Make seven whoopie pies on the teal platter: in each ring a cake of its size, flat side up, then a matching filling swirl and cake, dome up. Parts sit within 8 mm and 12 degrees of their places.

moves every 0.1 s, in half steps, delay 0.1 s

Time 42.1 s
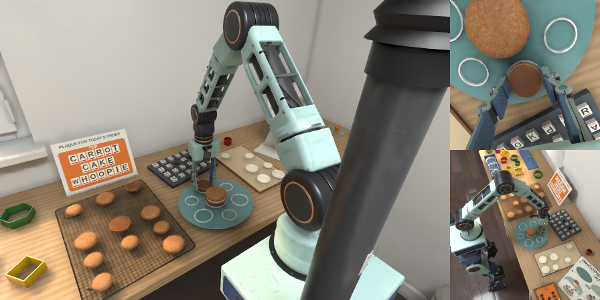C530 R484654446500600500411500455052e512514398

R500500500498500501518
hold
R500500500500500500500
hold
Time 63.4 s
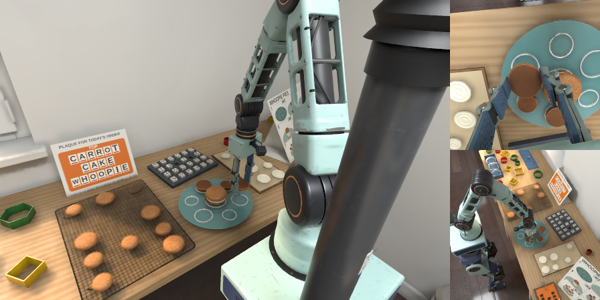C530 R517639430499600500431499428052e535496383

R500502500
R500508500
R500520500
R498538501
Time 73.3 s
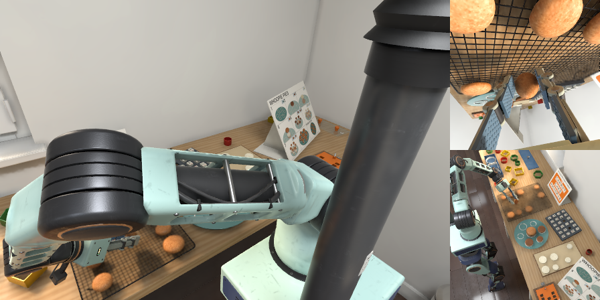C530 R435650377531563571409500540038e469542299

R500520500
R500514500
R502510499498500501507
hold
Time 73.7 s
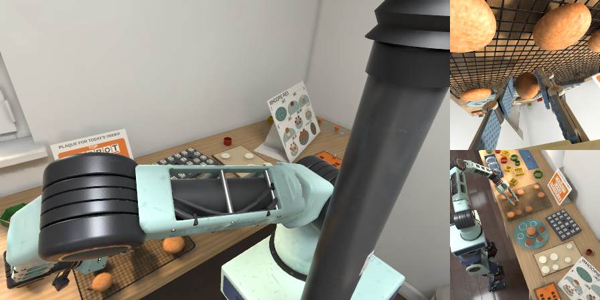C530 R434653377532560573408499540038e468548298

hold
hold
hold
hold
R499506498498500501508
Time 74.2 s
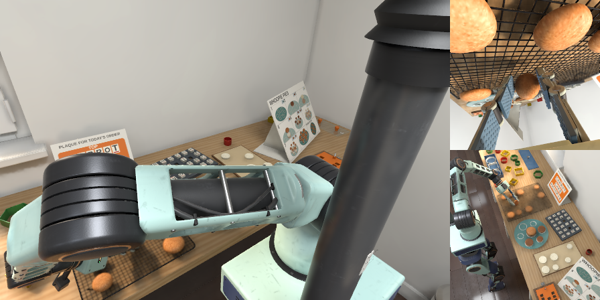C530 R435653377532561573408499540044e468548298

hold
hold
hold
R499504498498500501510
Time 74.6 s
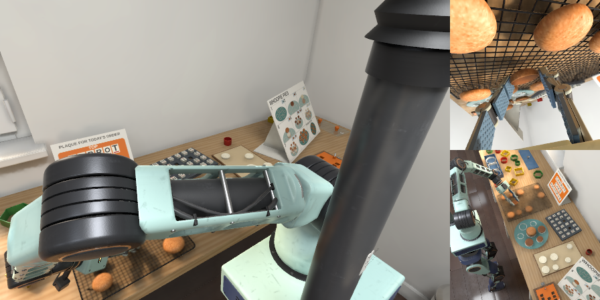C530 R435653377532560573408500540051e468548298

hold
hold
hold
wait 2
R499492498
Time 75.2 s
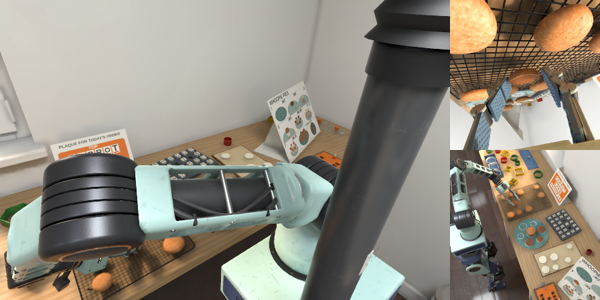C530 R435653377532561573408500540061e468548298

R499480498496498501500
R502468499488494502500
R503464501480490502500
R501474504468482506500
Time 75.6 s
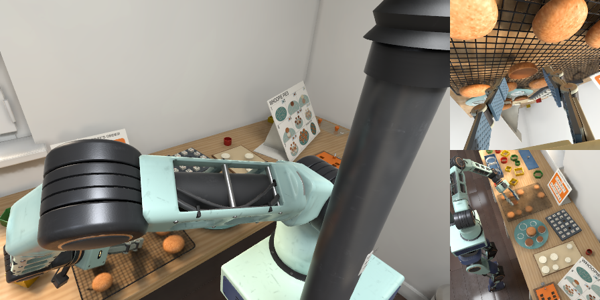C530 R435649377530564571408501538062e469542299

R499490504456476508503
R501498504450474508500
R499500504448472509500
R501500504448472509500
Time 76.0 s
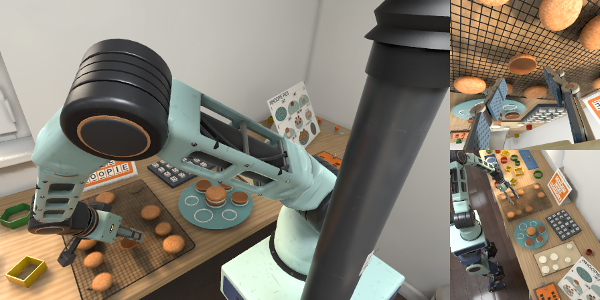C530 R435646377516583553403505522065e475522313

R501500504450474508500
R499500504450474508500
R499500504454474507500
R499498504464480506500
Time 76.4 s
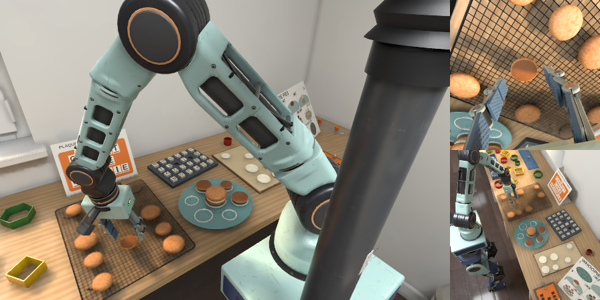C530 R435647378504598520400504500065e482509341

R501498502474488504500
R499500498
hold
hold
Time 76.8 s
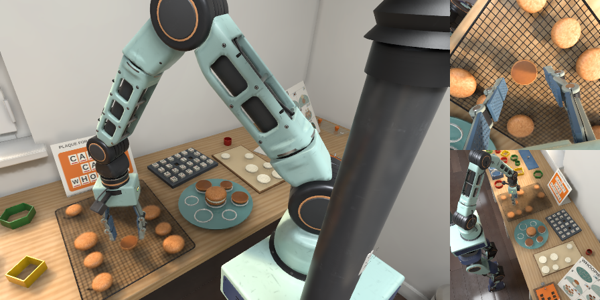C530 R435647378500600501401500489065e487507357

R500500500
hold
R501506497
R501514496
R502522493
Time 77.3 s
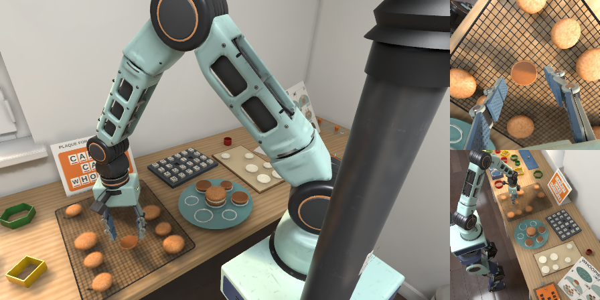C530 R435647378500600501401500489065e486507357

R500526494
R501520496
R500510500
R500504500
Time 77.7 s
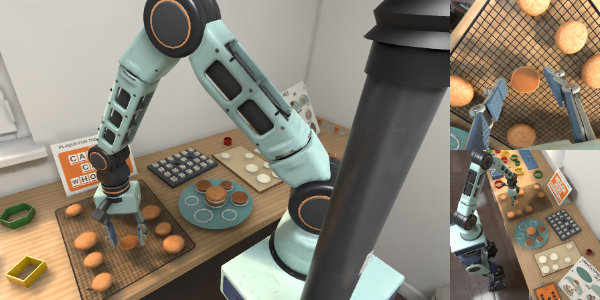C530 R435652377500600501401500489065e484510357

R500502500
hold
R500500500500500500474
hold
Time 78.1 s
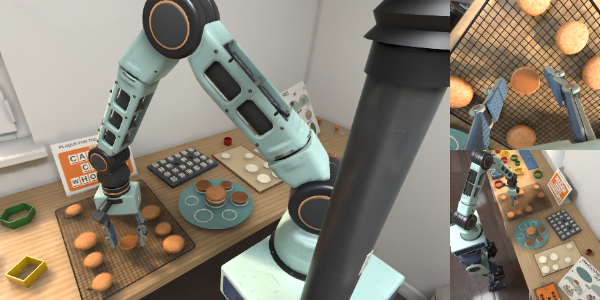C530 R435652377500600501401500489065e483510357

hold
hold
hold
hold
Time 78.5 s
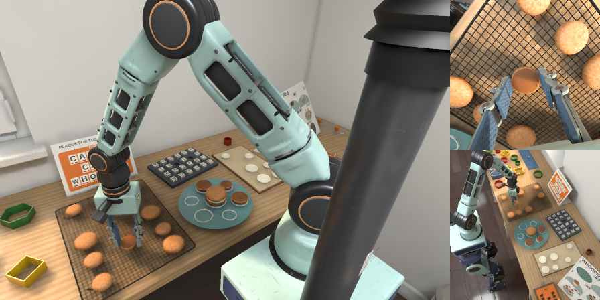C530 R435652377500600501401500489045e483510357

hold
hold
hold
R500486500500500500497
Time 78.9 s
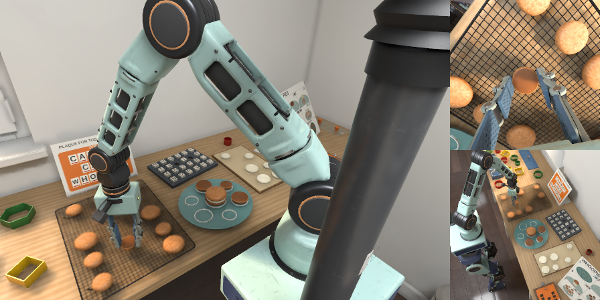C530 R435652377500600501401500489041e483510357

R503470501
R512454511500494500500
R521444527500488500500
R539448548500482500500
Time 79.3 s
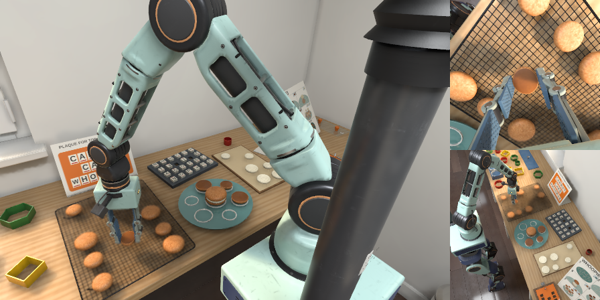C530 R436647378500600501401500488040e487506357

R553460565499474498500
R562470579499468498500
R565476582500468500500
R567486583500468500500
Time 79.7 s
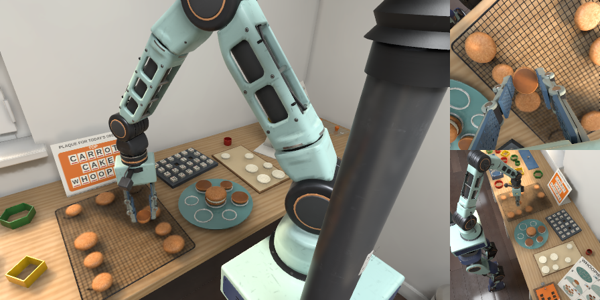C530 R446637391500600501405500470040e498500363

R570494584501466497500
R569502587501464497500
R566508586502466499500
R565514582502468499500
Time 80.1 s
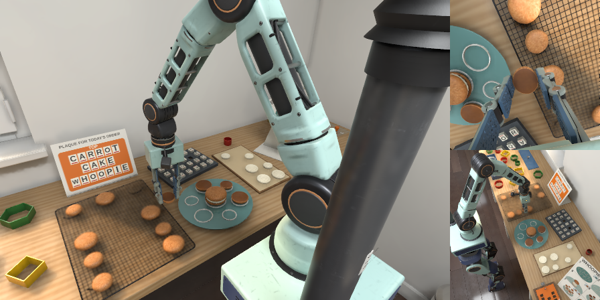C530 R461635409500600500415500447040e507499372

R560516573501470497500
R546514556501478497500
R529510537502486499500
R512504517502492499500
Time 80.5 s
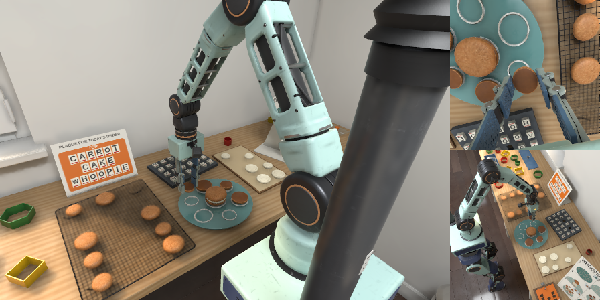C530 R473638425500600500429500430040e512501381

R504500505
R501500502
hold
R500502500
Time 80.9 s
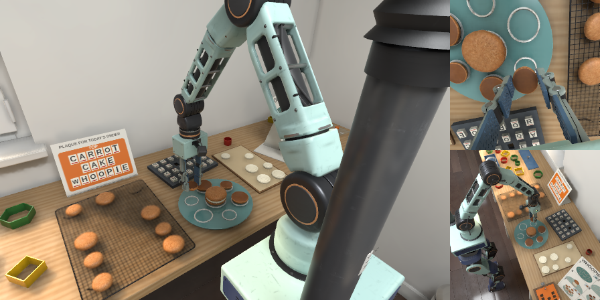C530 R475639427500600501431501427040e513502383

R498508501
R498520501
R496538501
R498554501
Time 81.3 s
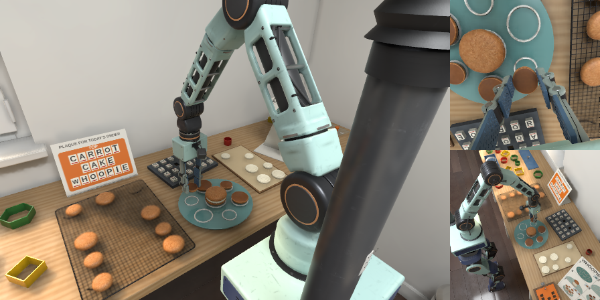C530 R475642427500600501431501428040e512503384

R499554503
R498544501
R500528500
R500514500
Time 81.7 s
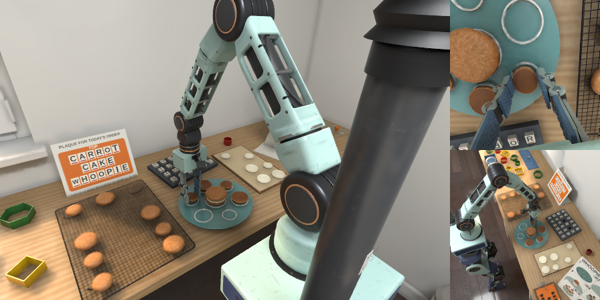C530 R474653427500600500431501428040e508509389

hold
hold
R500500500500500500516
hold
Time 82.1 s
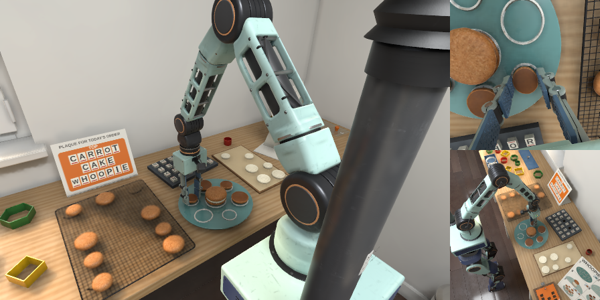C530 R474654427500600501431501428040e507510390

hold
hold
R500498500
R500488500
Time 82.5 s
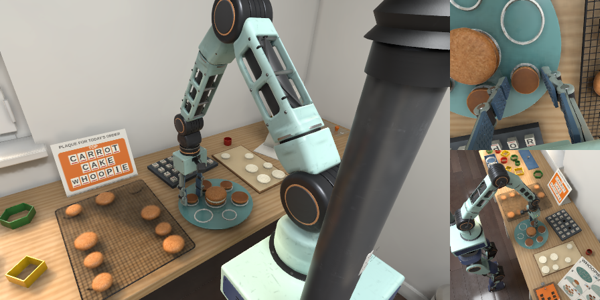C530 R474654427500600501431501428056e507510390

R500472500
R499450498498502501500
R497436497497504499500
R489442493492512494500
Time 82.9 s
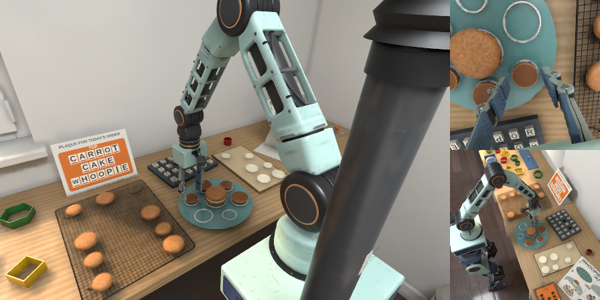C530 R474646427500600500430500428056e510506387

R482458489485522488500
R472476486477532482500
R467490483473538482506
R465496482471540482500
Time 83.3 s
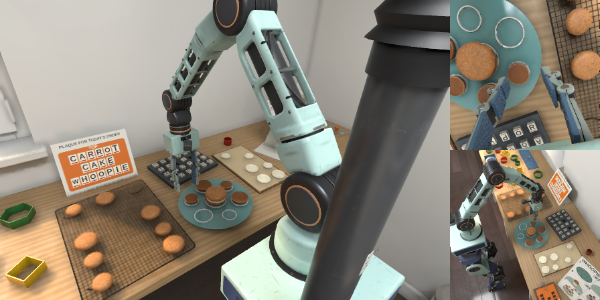C530 R469637424510598484416500446056e505508387

R467496482470540485513
R465496482469540489500
R465498482468540492509
R465500482467540494500
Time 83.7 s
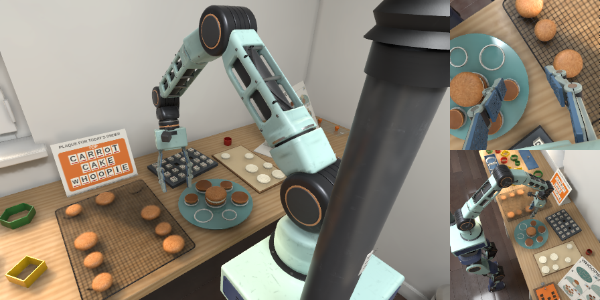C530 R462636421512592463405500470071e501516393

R465502482465540497505
R465506482466540499500
R465510482466538501500
R465516482465540503500
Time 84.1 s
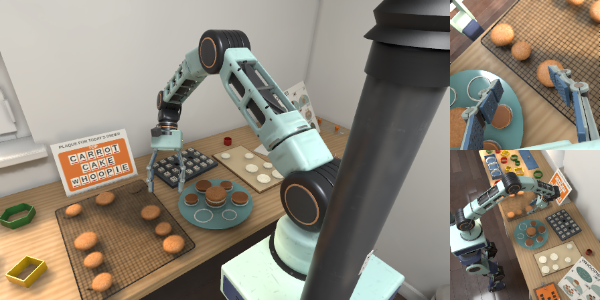C530 R454637417500579439400500500080e499528402

R463524485466540505500
R464532487467540509500
R466536486470538510500
R475530489480528509500
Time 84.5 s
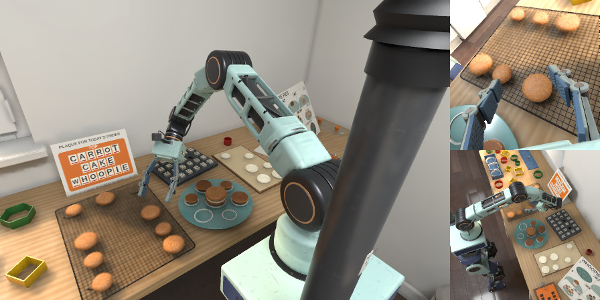C530 R446643413477561424404500529080e502540411

R485522492487518506500
R492510496493510504500
hold
R500500500
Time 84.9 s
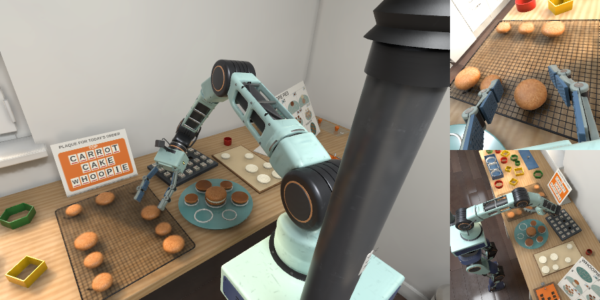C530 R443646412466553422409500540080e505546416

hold
hold
R500504500
R500510500
R500512500
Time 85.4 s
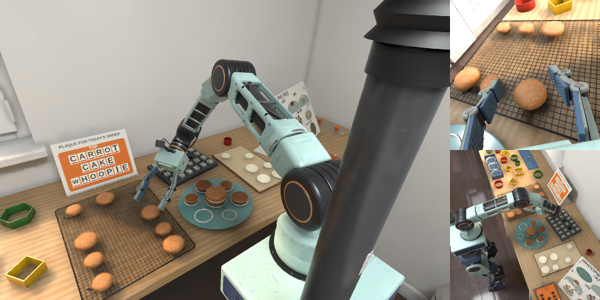C530 R443647411465553423409499540080e505546416

R500510500
R500510500
R500510500
R500510500
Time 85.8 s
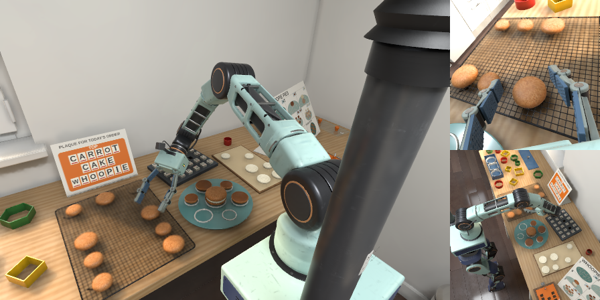C530 R443649411466553423408499540080e505548416

R500510500
R498512501
R498510501
R500510500
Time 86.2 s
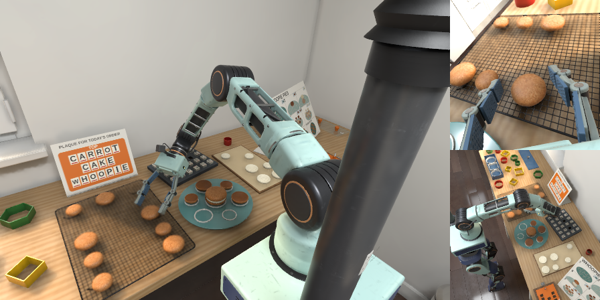C530 R443651411466553422408499540080e504550417

R500510500
R501512502
R500510500
R500510500
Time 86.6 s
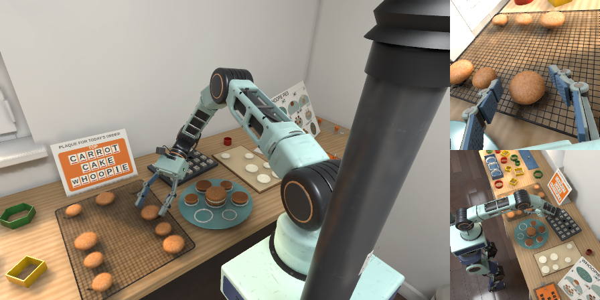C530 R443654412466553423408499540080e504552417

R500510500
R500500500
hold
hold
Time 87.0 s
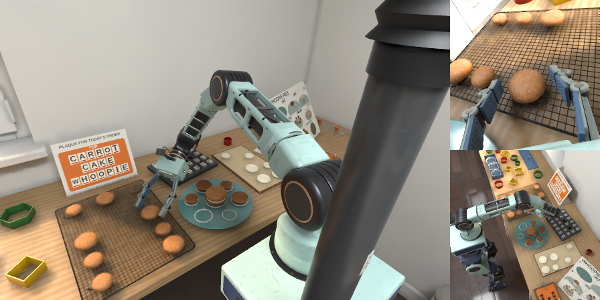C530 R443654412466553422408500540080e504553417

hold
hold
hold
R501498502500500500496
R503496501500500500469
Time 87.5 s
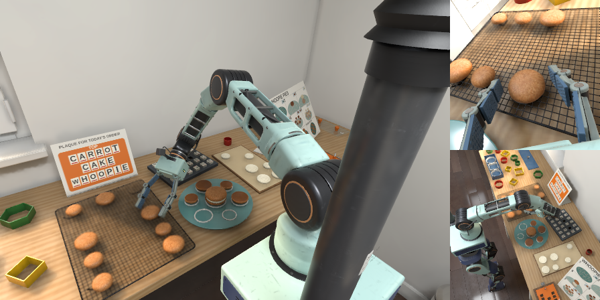C530 R443654411466553423408500540080e504552417

hold
hold
hold
R500498500
